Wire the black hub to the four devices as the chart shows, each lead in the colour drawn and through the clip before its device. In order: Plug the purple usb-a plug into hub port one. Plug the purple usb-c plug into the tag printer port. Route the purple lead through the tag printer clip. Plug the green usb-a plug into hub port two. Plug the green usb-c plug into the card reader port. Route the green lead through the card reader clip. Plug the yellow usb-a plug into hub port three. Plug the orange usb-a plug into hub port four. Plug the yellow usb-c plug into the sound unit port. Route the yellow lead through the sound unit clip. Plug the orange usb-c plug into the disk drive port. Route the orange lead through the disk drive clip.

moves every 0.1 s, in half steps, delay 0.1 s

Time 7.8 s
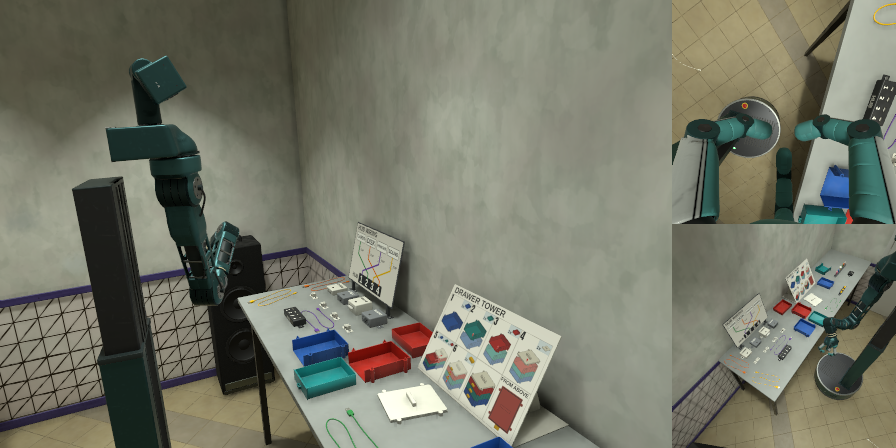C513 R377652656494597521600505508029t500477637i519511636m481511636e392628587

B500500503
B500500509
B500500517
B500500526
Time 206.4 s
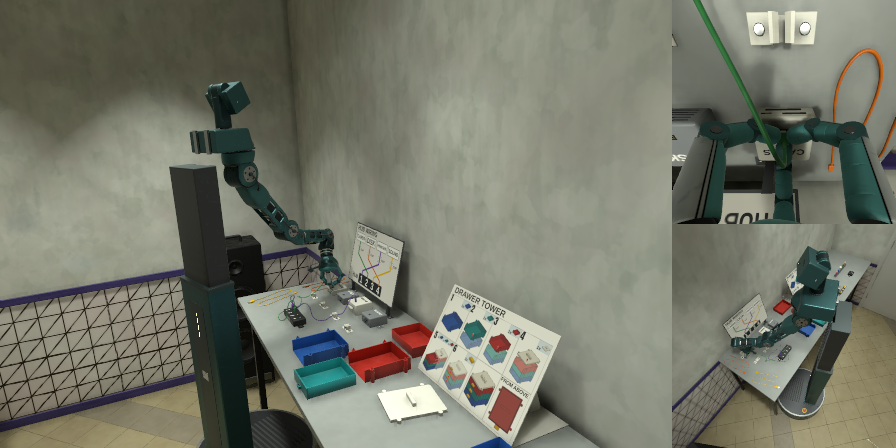C513 R484701771513599505514493599006t500487635i511506635m493504633e439620739

R503512501t500512491i484491486m511493490
R503516501t500514490i482490484m513492489
R503518501t500515489i481488482m515491487
R503522501
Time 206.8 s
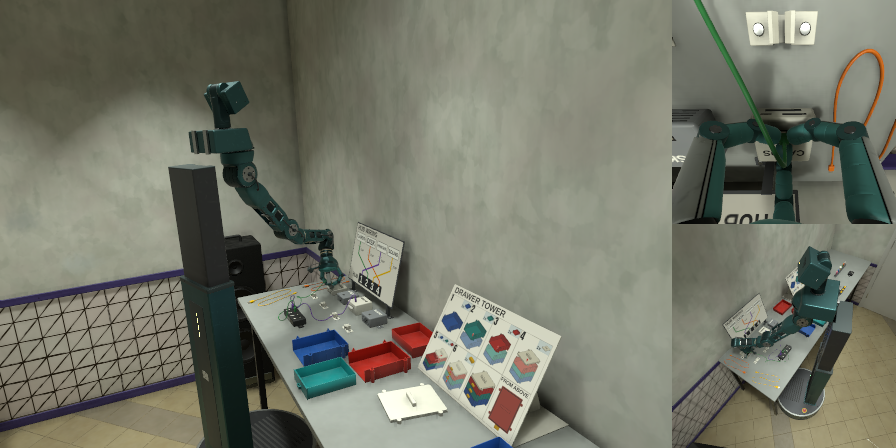C513 R484702771514599506514493599006t500487635i511507635m493504632e440619739

R503526501m515491486
R503526501
R503524501
hold
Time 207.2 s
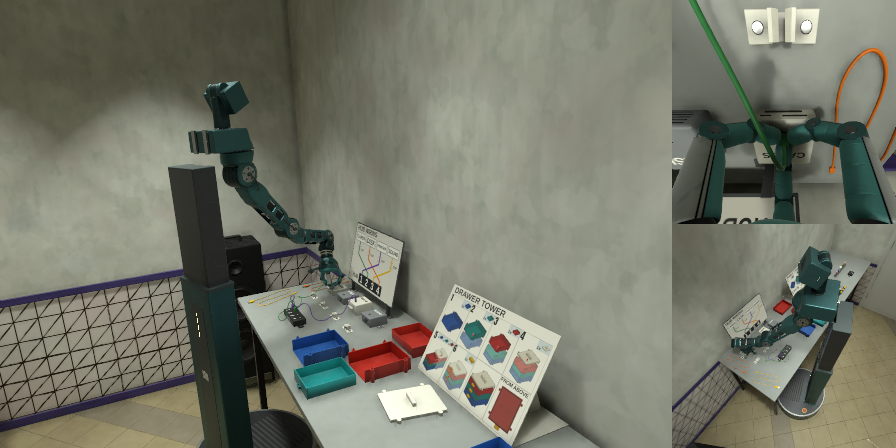C513 R485703771514599506514493599007t500487634i511507634m493504632e440618740

hold
R502516499
R502510499
R500506500
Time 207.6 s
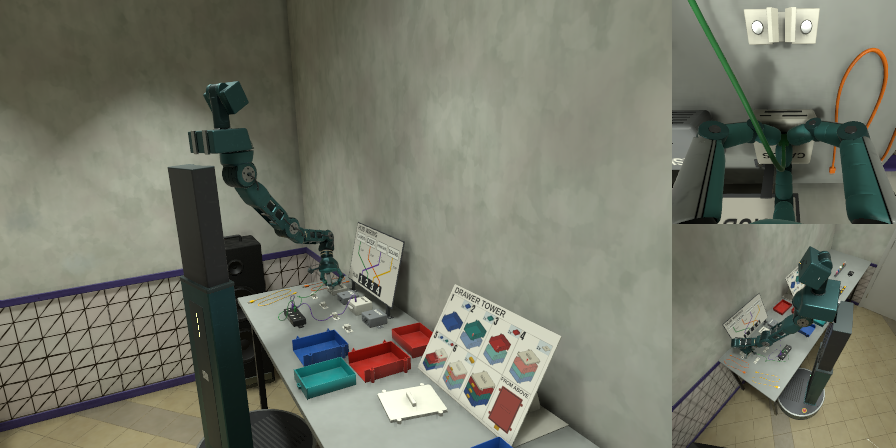C513 R485703771514599506514492599007t500487634i511507634m493504632e440618740

R500502500
hold
R500502500
hold
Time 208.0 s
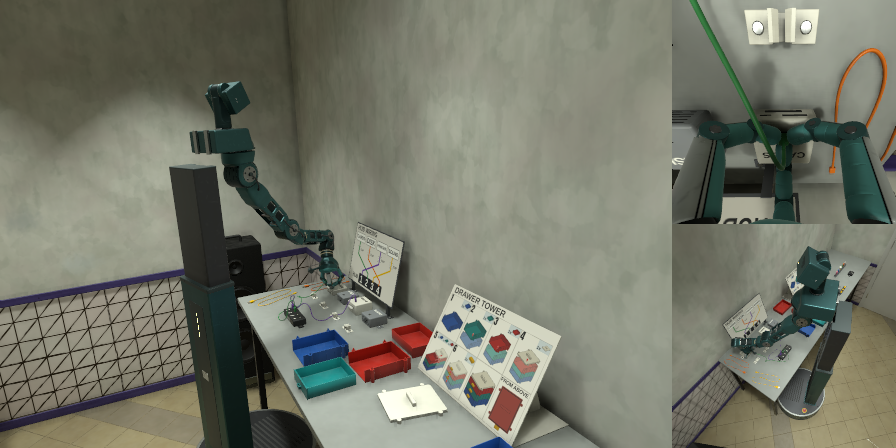C513 R485703771513599506514493599006t500487635i511507634m493504632e440620739

hold
Rt500508495i489494492m509495493
R500500500t500500499i499500500m501500500
R500498500t500499500i501500500m499500500
R500496500t500498500i501501500m498501500
R500488500t500498500i502501500m498501500
R500476500501498497500t500497500i502501500m497502500
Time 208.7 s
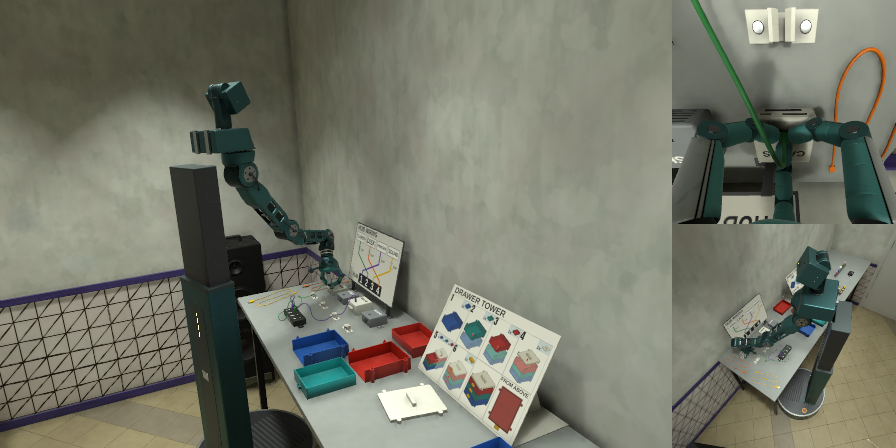C513 R485702771513599505514493599010t500485635i513507635m492505633e439620739

R507464503507498481500t500495500i505503500m493504501
R512456504513500465500t500496501i504502501m493504503
R509462503512502471500m494504503
R503474501506500487500
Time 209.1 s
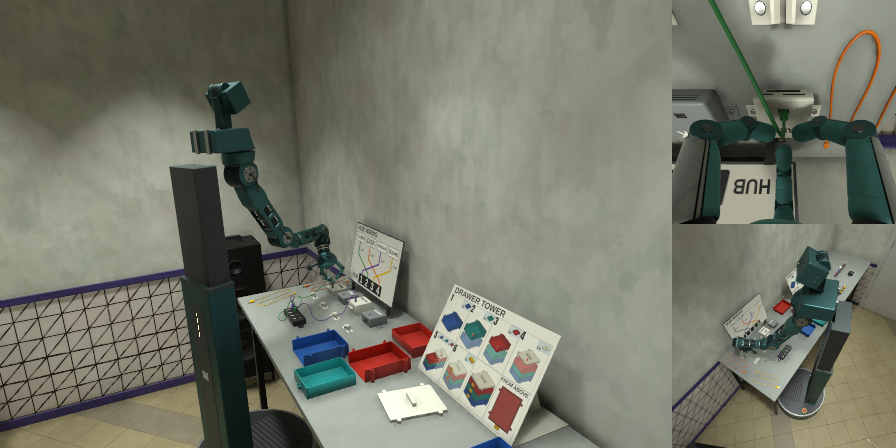C513 R487694772529595511511485598021t500480636i517510635m486508634e432626733

R503488501502500496500
R503498501m498501501
hold
hold
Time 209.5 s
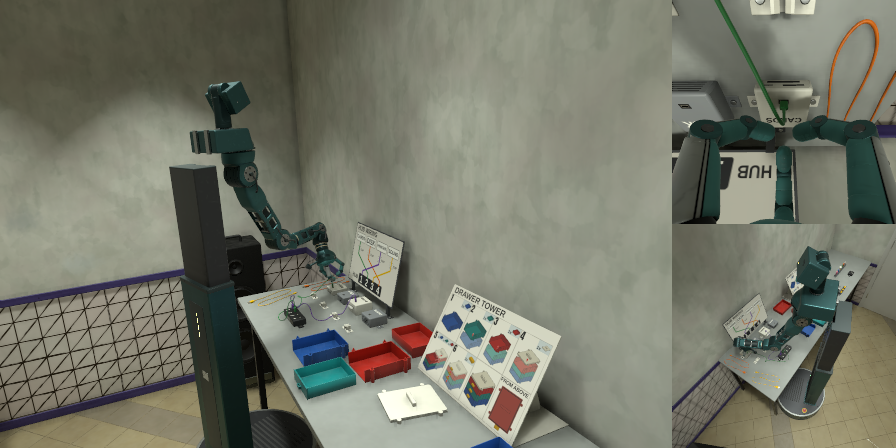C513 R487691772532594513511483598023t500480636i517510636m483510636e430628731

hold
hold
hold
Rt500499503i496498501m504498501
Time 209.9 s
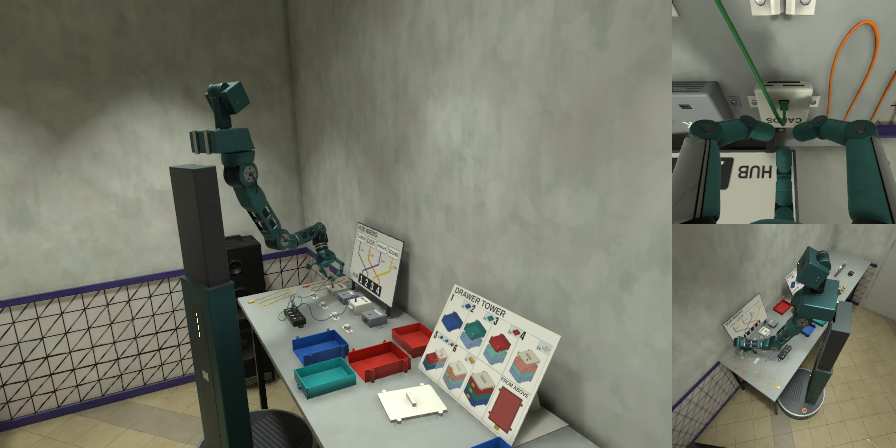C513 R487691772532594513511482598024t500480636i517510636m482510636e430628731

Rt500502507i495497504m497502506
Rt500502507i496498505m481511508
Rt500502505i499500505m480512507
Rt500500503i503502506m479512506
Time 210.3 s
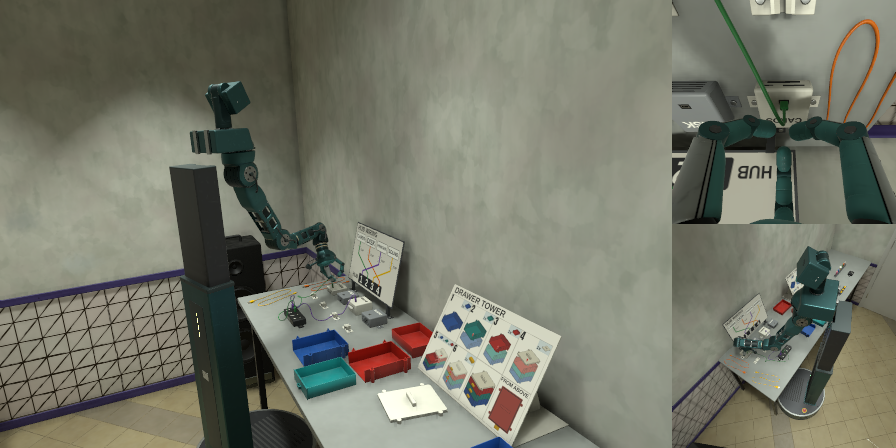C513 R487691772532594513511483598027t500481643i513508640m474515643e430628731

Rt500499502i505503506m485509504
Rt500499502i505503506m489507504
Ri505503506m491505503
Ri505503505m492505503
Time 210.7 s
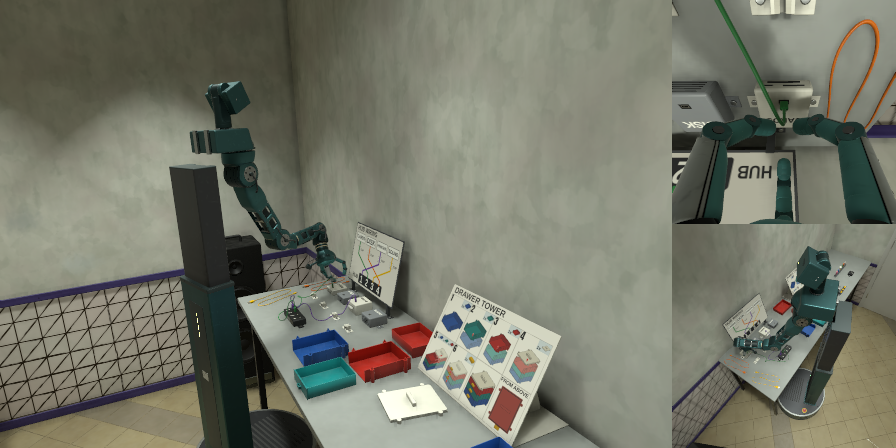C513 R487691772532594513511483598046t500480646i519511648m455526649e430628731

Rt500496504i504502504m492505503
Rt500492506m492505502
Rm493504501
R500498500
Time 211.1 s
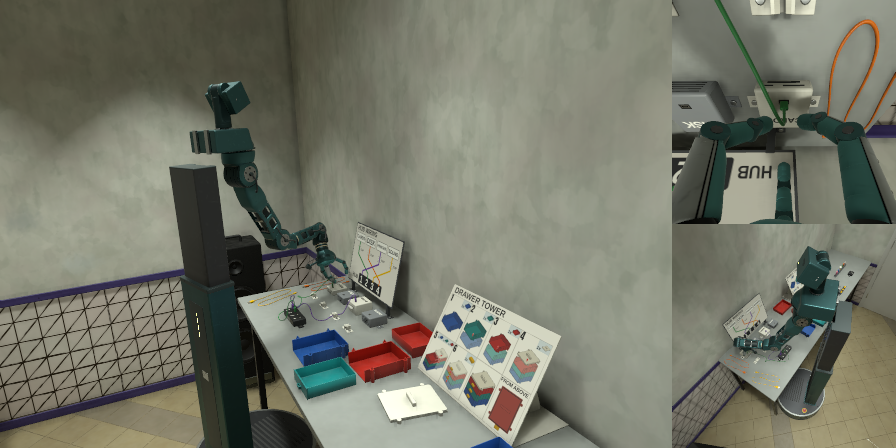C513 R487691772532594513511483598061t500475651i523514652m445532652e430628731

R496490498503498501500
R493484493504494499500
R486488483509490499500
R478492474514486500500
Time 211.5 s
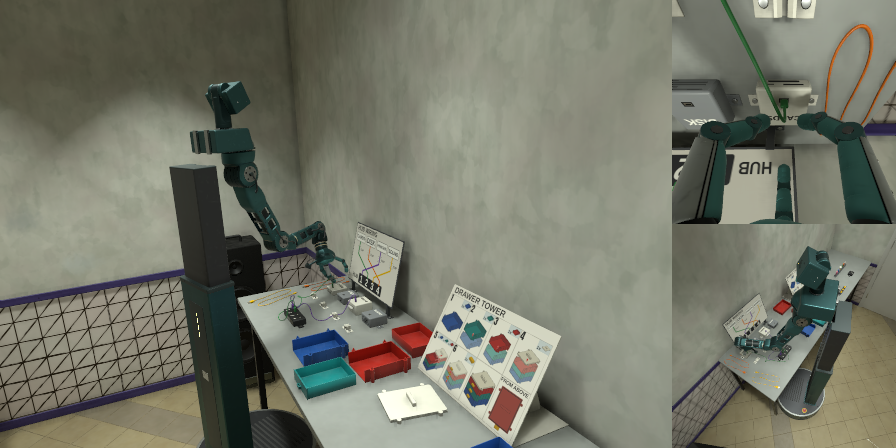C513 R486689772532593516508480598065t500473652i523514653m442533652e429629729

R470498469517482501500
R467500464519480500500
R463502457523478499500
R459502455526476500500
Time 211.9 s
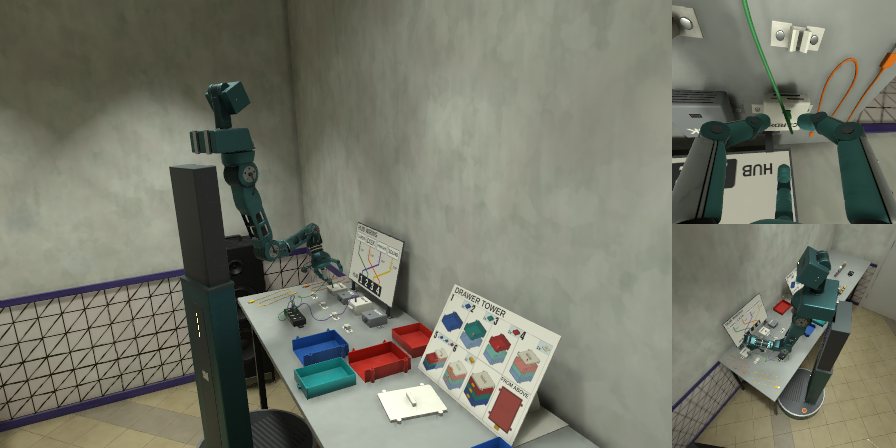C513 R480689765528590533495467594065t500473652i523514653m442534652e420635716

R460504457525476502500
R465510465521478503500
R483520489513488501500
R500530512504496499500
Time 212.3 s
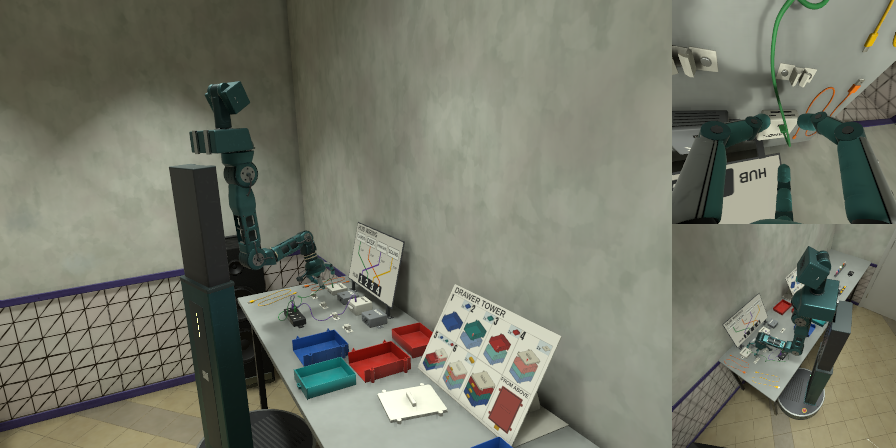C513 R472690757520583552481452585065t500473652i523514653m442534652e407638701

R508530519
R506524517
R504514509
hold
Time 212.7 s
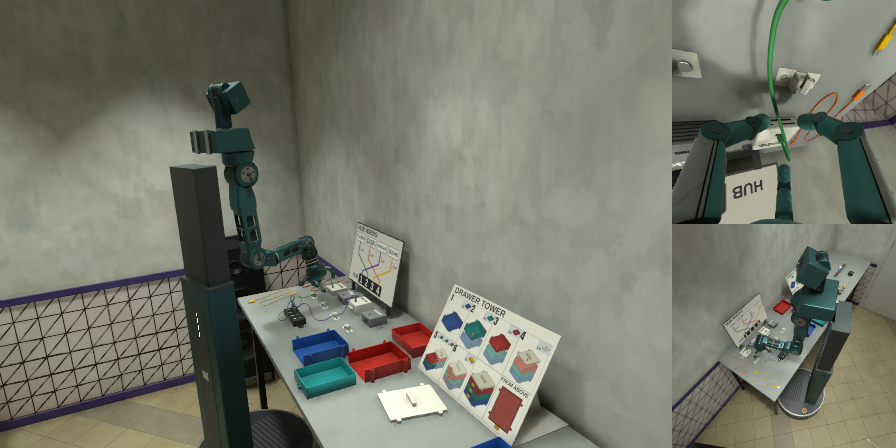C513 R473696761520583553480451585065t500473652i523514653m442534652e408638702

hold
hold
hold
Rt500510500i491495500
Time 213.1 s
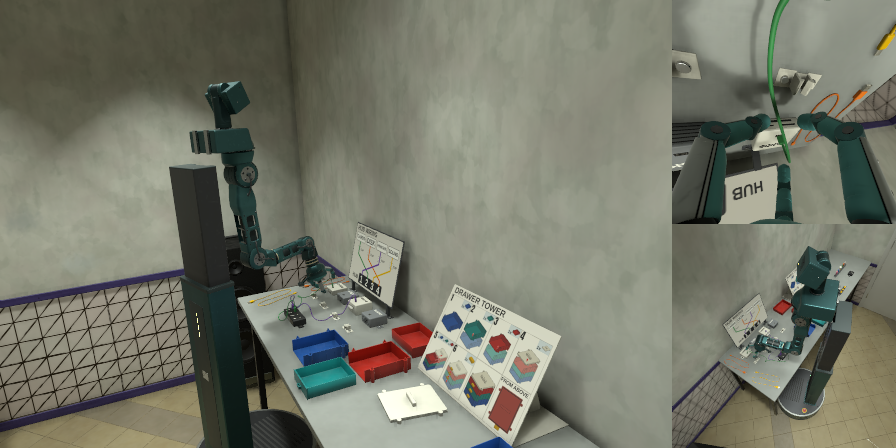C513 R473696761520583553480451585065t500473652i523514653m442534652e408638702

Rt500517500i489494501
Ri489494500
Ri491495499
hold
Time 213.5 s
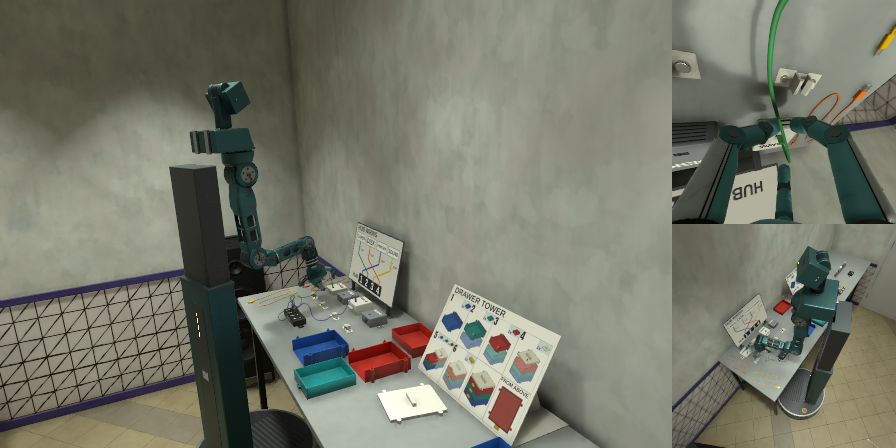C513 R473696761520583553480451585047t500488653i513508653m442534652e408638702

hold
hold
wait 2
R488496496501512502500
R473492496501526502500
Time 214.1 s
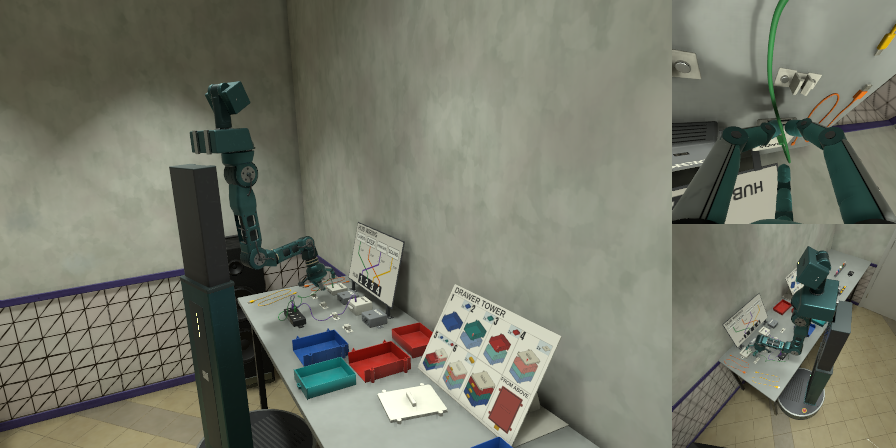C513 R473696761520583553480451585042t500490652i509505652m442534652e408638702

R458492498502532503500
R449492502499534506500
R443496501498532508500
R447500499498526508500
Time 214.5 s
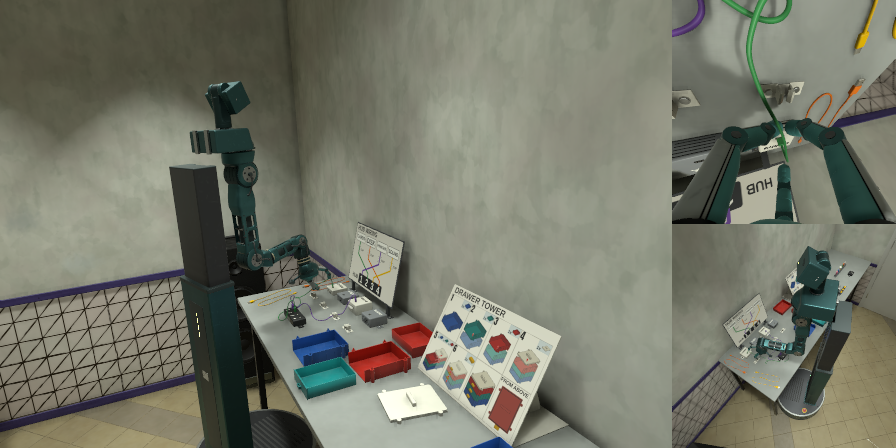C513 R465694760529583547500450587042t500490652i509505652m442534652e405638699

R452500496497514509500
R458498494497502509500
R460496493497498509500
R461498492497496509500
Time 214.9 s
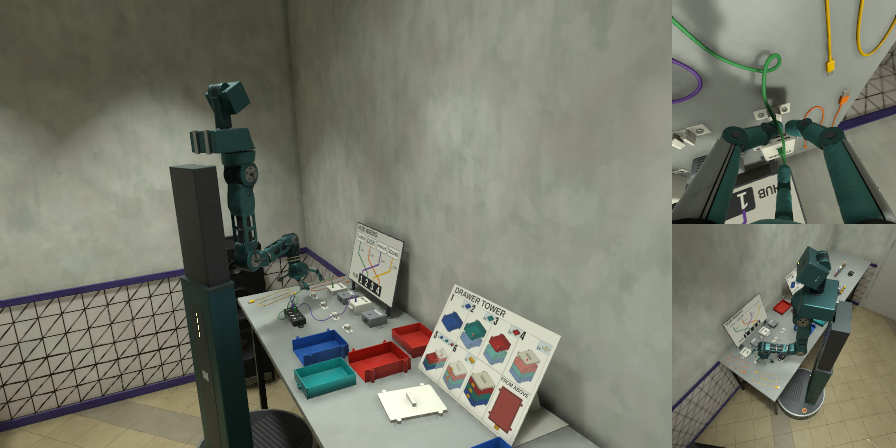C513 R455694759530586542514453587042t500490652i509505652m442534652e403638696

R471496492496494512500
R481494493494494513500
R493496497497496509500
R499500498
